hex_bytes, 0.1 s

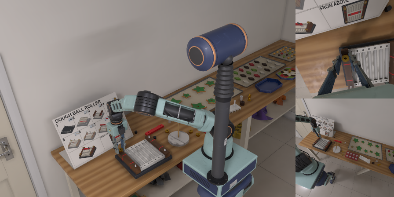R -226 1127 1329, -1 100 0, 76 1 66, 30. Base. Camera 1210, -3 52 85, 100 6 0

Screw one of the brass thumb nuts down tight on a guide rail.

800800800800800800BB6800800800
